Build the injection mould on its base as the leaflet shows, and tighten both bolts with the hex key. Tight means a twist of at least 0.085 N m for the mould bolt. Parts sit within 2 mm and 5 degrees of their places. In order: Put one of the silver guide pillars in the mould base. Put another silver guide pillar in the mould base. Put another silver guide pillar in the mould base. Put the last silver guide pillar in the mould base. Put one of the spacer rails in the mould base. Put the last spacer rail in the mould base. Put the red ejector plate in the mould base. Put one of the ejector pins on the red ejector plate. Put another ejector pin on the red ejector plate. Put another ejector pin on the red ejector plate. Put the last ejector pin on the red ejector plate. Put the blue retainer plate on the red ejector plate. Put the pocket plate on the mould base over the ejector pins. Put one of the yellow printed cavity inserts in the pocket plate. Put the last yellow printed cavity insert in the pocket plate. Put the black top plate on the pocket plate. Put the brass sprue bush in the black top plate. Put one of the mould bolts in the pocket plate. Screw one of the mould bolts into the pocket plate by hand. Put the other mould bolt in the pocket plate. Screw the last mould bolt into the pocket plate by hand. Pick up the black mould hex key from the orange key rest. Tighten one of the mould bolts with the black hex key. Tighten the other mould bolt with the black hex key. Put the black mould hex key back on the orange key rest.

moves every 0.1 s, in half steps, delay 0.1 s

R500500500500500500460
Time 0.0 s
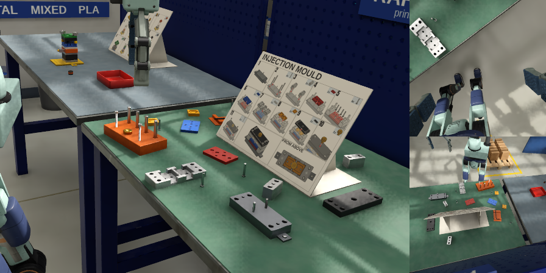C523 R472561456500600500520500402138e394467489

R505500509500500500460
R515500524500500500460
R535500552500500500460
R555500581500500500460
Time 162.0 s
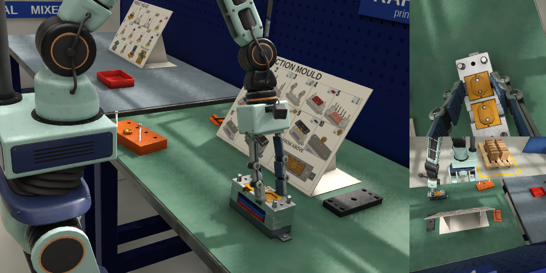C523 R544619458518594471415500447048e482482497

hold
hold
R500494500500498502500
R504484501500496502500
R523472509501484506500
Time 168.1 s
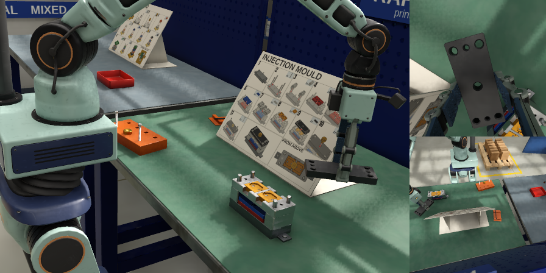C523 R578607468501600500470501405057e500496471

R402498505498586502500
R407500514498578502500
R419500517500566502500
R445502511500546502500
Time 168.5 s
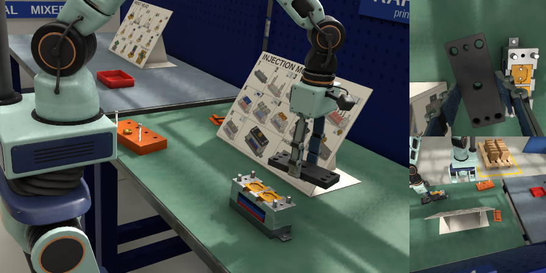C523 R558608470501600500422501437057e488484477

R469504506500526502500
R488502504500510502500
hold
hold
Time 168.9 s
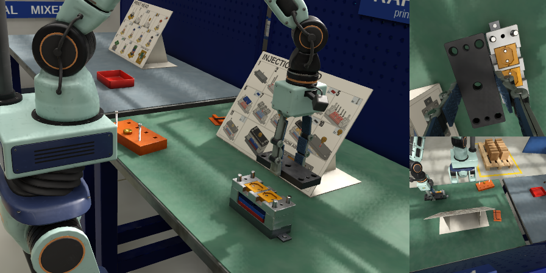C523 R554609471500600500415500447057e486483479

R500498498500500500500
hold
hold
R492500497
R481500490
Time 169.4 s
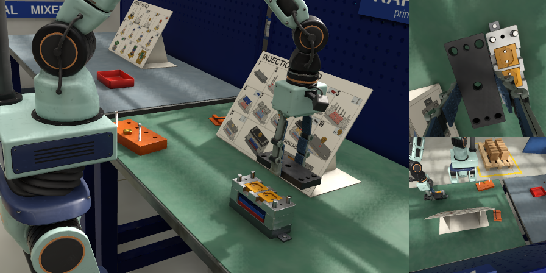C523 R554609471500600500415500447057e486483478

R467500480
R458500473
R454504472
R458506473
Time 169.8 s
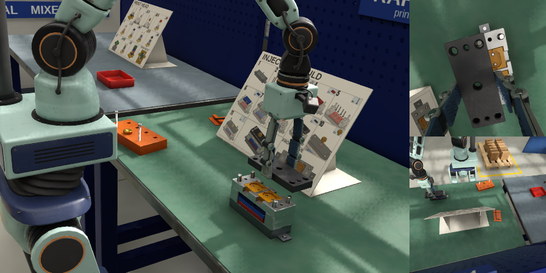C523 R546609466501600500415501447057e482479476

R469508482
R483506490
R494504497
hold
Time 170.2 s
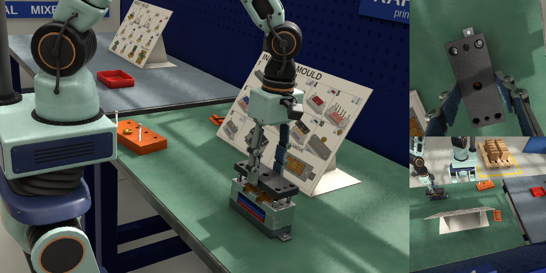C523 R541611463500600500415500447057e480479475

hold
hold
hold
R502502502
R502506502
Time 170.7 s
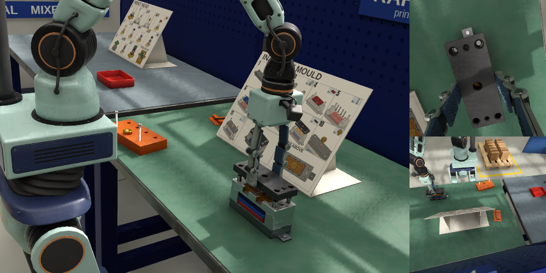C523 R541612463500600500415500447057e481479475

R500508500
R498508500
R498508500
R500510500
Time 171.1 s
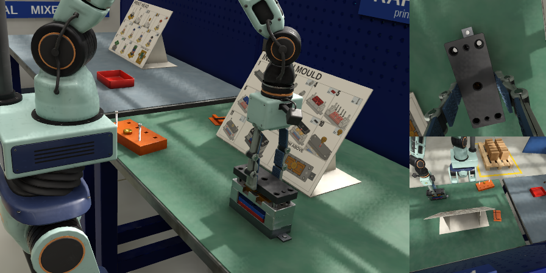C523 R541614463500600500415500447057e482480475

R500510500
R500508500
R500508500
R500508500
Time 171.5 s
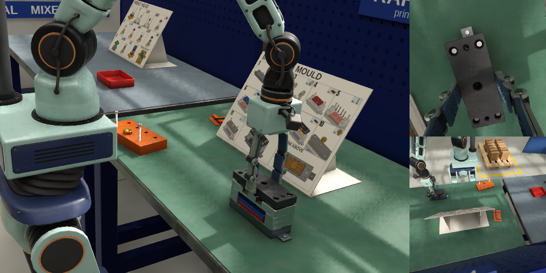C523 R541617463500600500415500447057e484481475

R500504500
hold
hold
R500498500
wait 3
R500500500500500500510
hold
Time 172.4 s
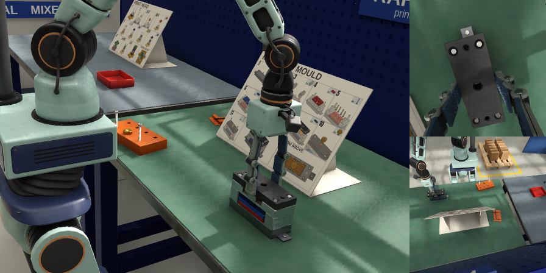C523 R541617463500600500415500447057e484481475

R500502500
hold
hold
hold
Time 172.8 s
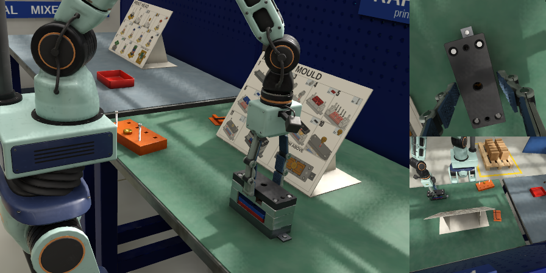C523 R541617463500600500415500447068e484481475

R500490500
R498478500
R498464502
R489460511500498500470
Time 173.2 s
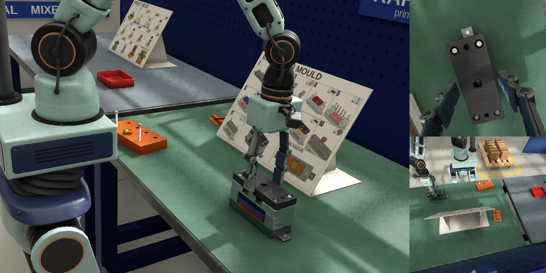C523 R540613463500600500415500447068e481479475

R454470550500484500500
R413486590500472500500
R399494604500468500500
R404498597500470502500
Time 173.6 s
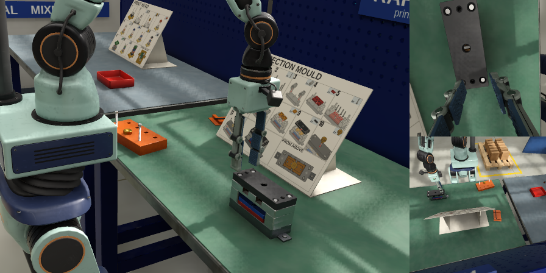C523 R525609480501600500425501434038e468472481

R408500595500470502500
R408500595500472502500
R406500597500472502500
R408500595500470502500
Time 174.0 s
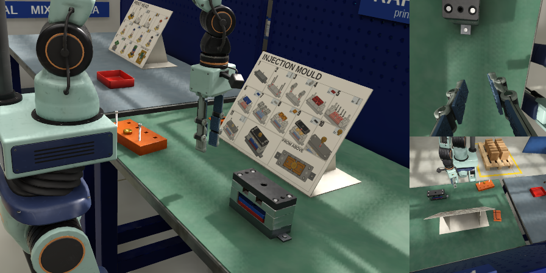C523 R505609501501600499442500419038e455468485

R408500595500470502500
R410500597502472502500
R408500597502470502500
R408500597503470504500
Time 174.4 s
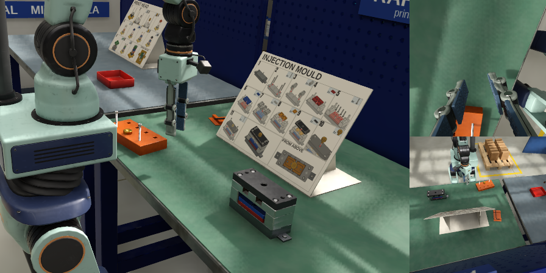C523 R485609522501600499462499408038e447467489

R408502597503472504500
R410502599502472502500
R410502599502472502500
R412506594503472504500
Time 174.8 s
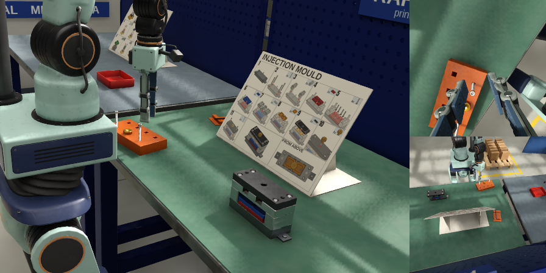C523 R465609543501600499482499402038e445468496

R429526574501478504500
R453542553500486502500
R476542529502492502500e527522549
R491532511
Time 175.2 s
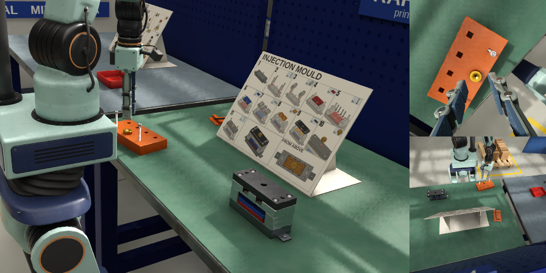C523 R454616555501600499495499400038e449472508

R500516500
hold
hold
R502508502
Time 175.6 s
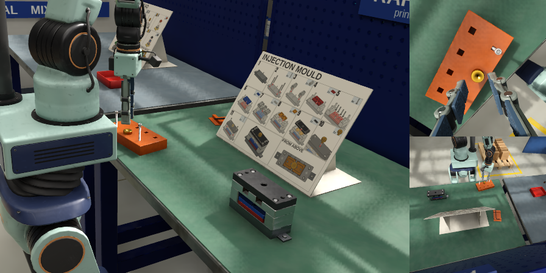C523 R454618555500600500495500400038e451473510

R502518500
R500532500
R500540500502500502500
R502534500
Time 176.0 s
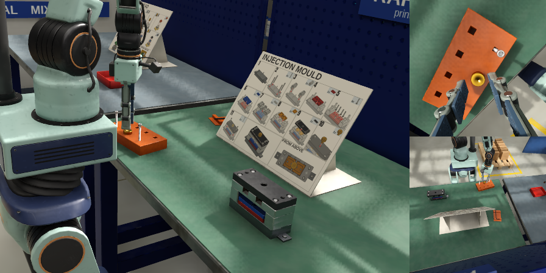C523 R454625555500600500495500400038e453476516

R502522500
R500512500
hold
R500500500
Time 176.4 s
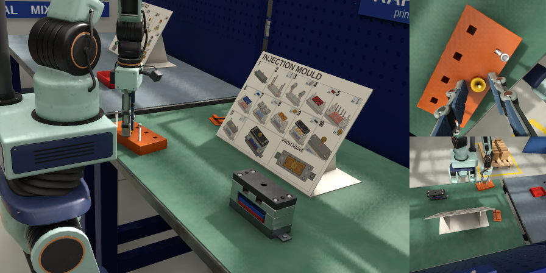C523 R454628555499600501495500400038e454478519

hold
R500500500500500500462
hold
hold
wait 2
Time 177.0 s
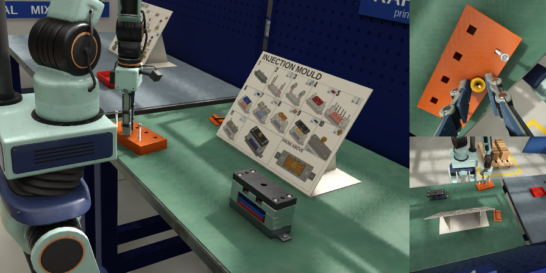C523 R454628555499600500495500400025e454478519

hold
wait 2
R500490500
R500476500
R500452500
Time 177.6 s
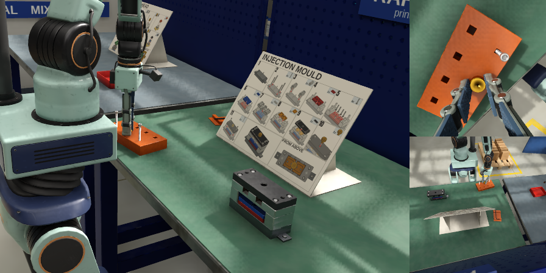C523 R454626555499600500495500400025e453476516

R502430500
R511416492
R526418482
R554440463
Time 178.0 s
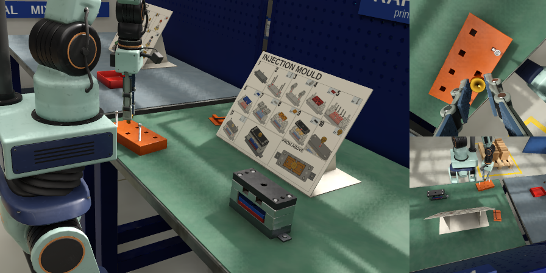C523 R456611554500600501495501400025e447469500

R579468445498498500500
R598488433
R607498425498498498500
R609502423500498498500
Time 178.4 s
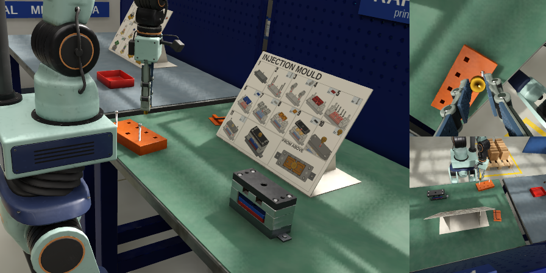C523 R474604541499600501496501400025e446467491

R611500423500496498500
R609500423
R605500422497498496500
R599502412
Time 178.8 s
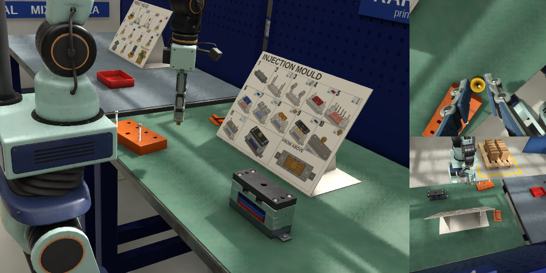C523 R497604524499600501498501400025e453468488

R592500403498498498500
R583502396498496498500
R576502391
R572500390498498498500
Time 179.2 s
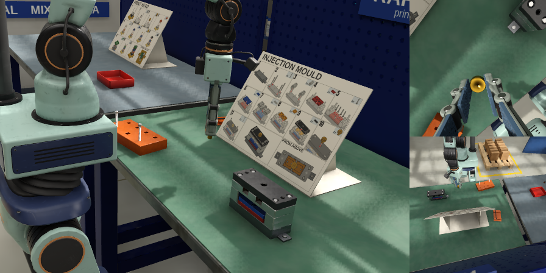C523 R516604502499600501500501400025e461470483

R572500388
R572502388498498500500
R570502390500496498500
R562508403e545522460
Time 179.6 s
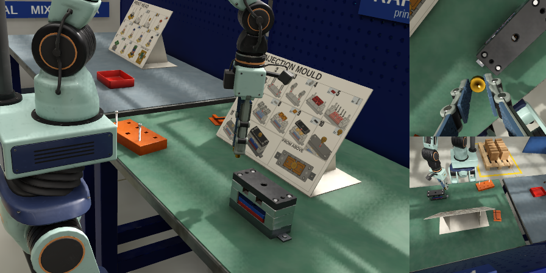C523 R531604478499600501502501400025e471473476

R550514421498498498500
R532516453
R515516480
R503510496
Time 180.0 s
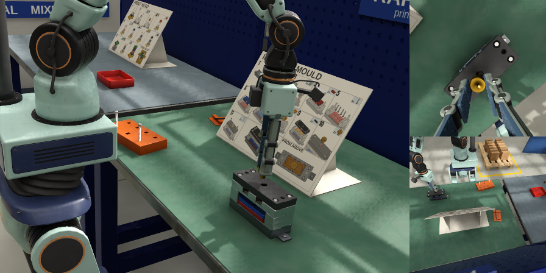C523 R541607463499600501503501400025e478477470

hold
hold
hold
hold
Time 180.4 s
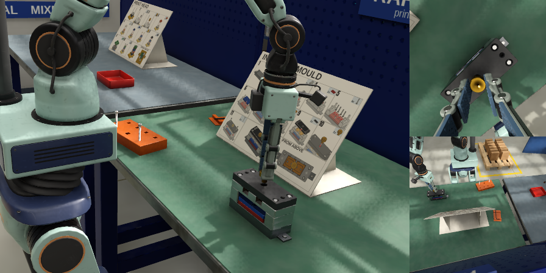C523 R541608463500600500503500400025e478477471

hold
R500502500
R500506500
R500508500
R500510502
R500510502
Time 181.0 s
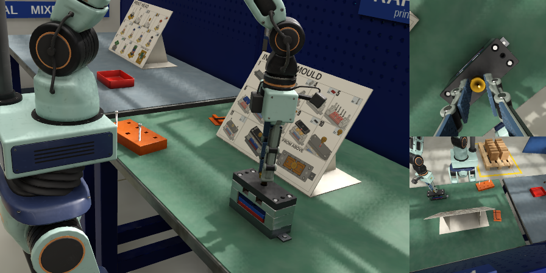C523 R541610463500600500503500400025e479478470

R500512500
R500512500
R500512500
R500510500
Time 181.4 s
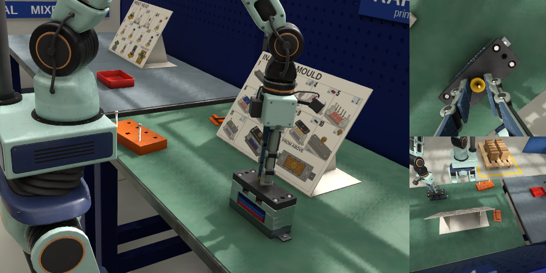C523 R541612463500600500503500400025e481479470

R500510500
R500510500
hold
hold
R500500500
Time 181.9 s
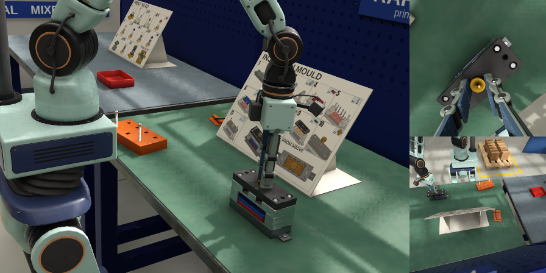C523 R541614463500600500503500400025e481480470

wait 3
R500500500500500500510
R500502500
hold
R500502500
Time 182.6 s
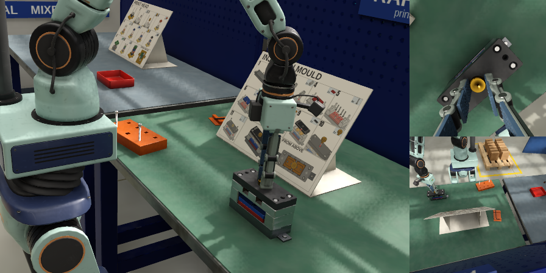C523 R541614463500600500503500400034e481480470

hold
hold
R500494500
R498482500
R495470505
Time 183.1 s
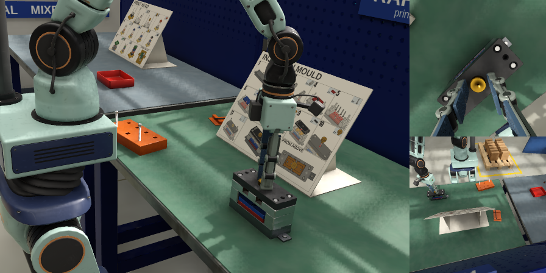C523 R541613463500600500503500400035e480479470

R484466518500496500488
R451476553500490500500
R418488583500486500500
R406494595500486500500
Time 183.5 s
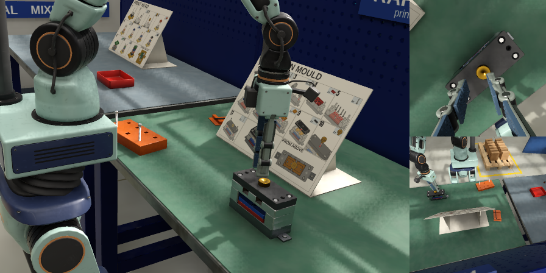C523 R533607471500600500508500400025e470473475

R407498593500486502500
R411500592500486502500
R411500590500486502500
R411500590502486502500
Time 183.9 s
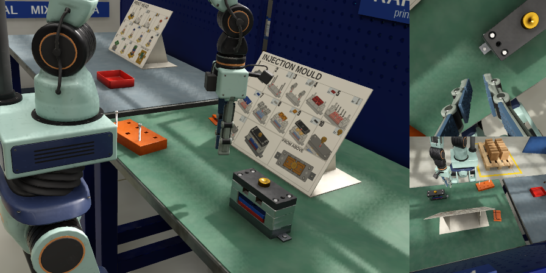C523 R514607492501600499519499402023e457468481

R413500590502486502500
R413500590500486502500
R413500590500486502500
R413500590502486502500
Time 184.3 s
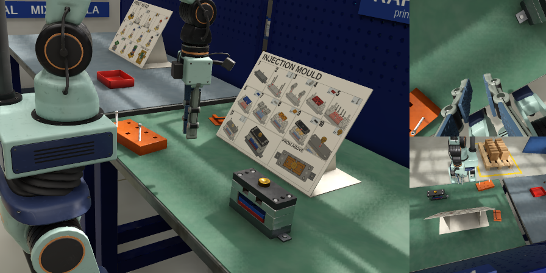C523 R494606512501600499529499404023e448466485

R413500592502486502500
R413500592502486502500
R415502590503486504500
R426508578503488504500
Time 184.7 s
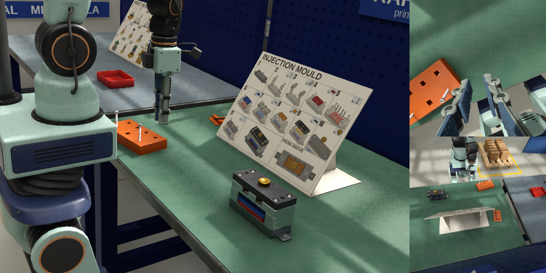C523 R475606531501600499540499408023e445466489

R442516564503490504500
R463518543
R485516520502498502500
R497508506
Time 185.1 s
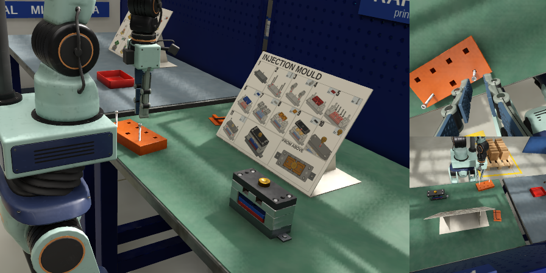C523 R464609543500600499545499411023e448468496

R498504502
hold
hold
R502506500
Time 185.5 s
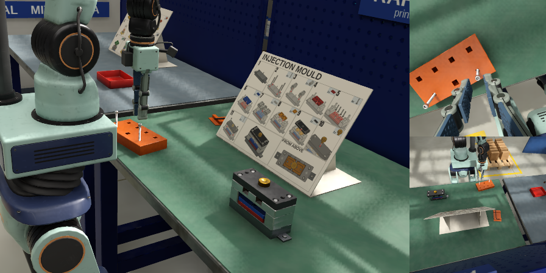C523 R464610543500600500545500411023e449468496

R502514500
R500524500
R500532500
R500528500
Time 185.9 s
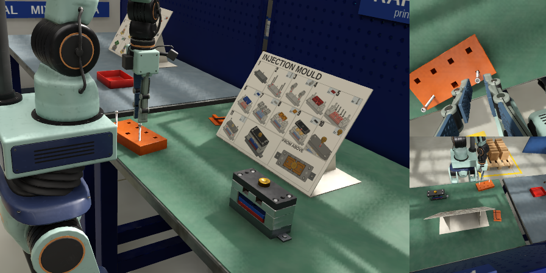C523 R464614543499600500545500411023e452470500

R500518500e518508514
hold
R500502500
hold
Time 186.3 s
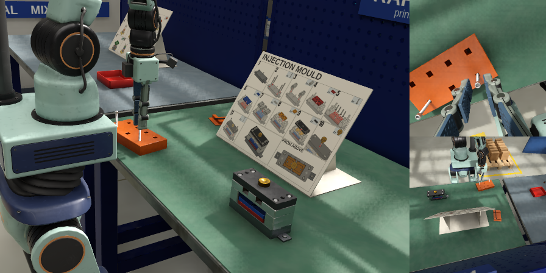C523 R464618543500600500545500411023e455471502

R500500500500500500477
hold
hold
hold
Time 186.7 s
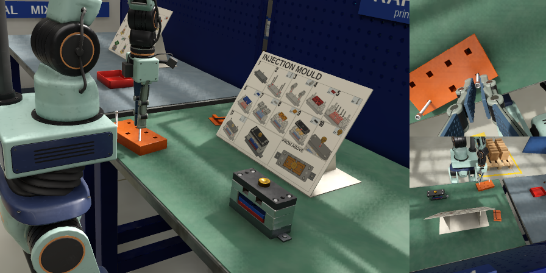C523 R464618543500600500545500411009e455471502

hold
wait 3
R500490500
R500478500
R500458500
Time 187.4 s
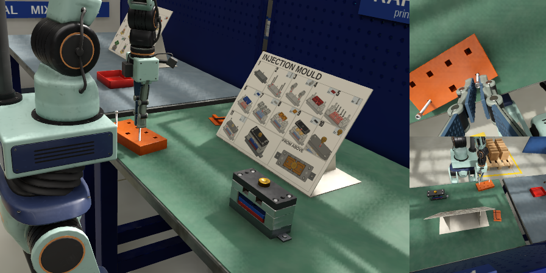C523 R464616543500600500545500411009e453470500

R506442501500498500500
R523430503500486500500
R545424506500472500500
R568418509498458500500
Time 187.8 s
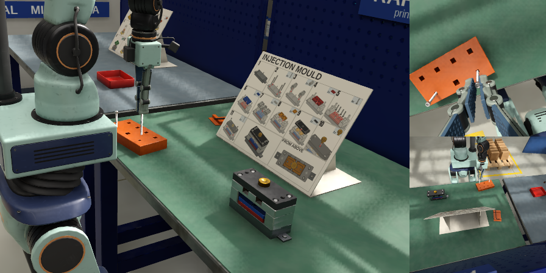C523 R468603544500600501552501415009e443466490

R586416513498448500500
R596422511500442498500
R601434505500440498500
R606464494500440498500
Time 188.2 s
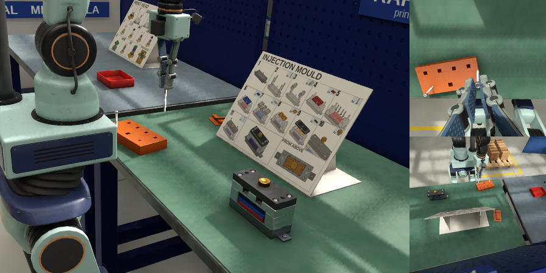C523 R486585546500600501581501441009e444466487

R613492483500438498500
R610516463500436498500
R600526444500434498500
R586528418500434498500
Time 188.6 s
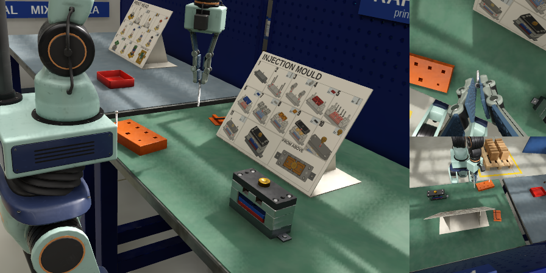C523 R509584540499600500599501485009e456469488

R572528402500436498500
R560528393500436498500
R558526389500434498500
R552522388500436498500
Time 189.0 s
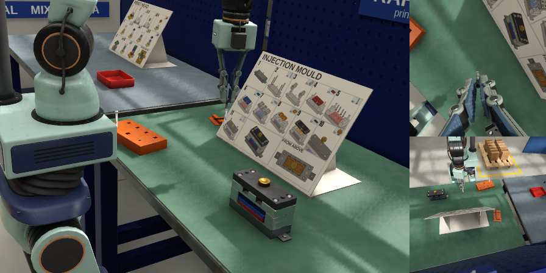C523 R524590518500600501594500533009e463470482

R543516383498436498500
R526506379498434498500
R514498379498436498500
R504500393498446500500
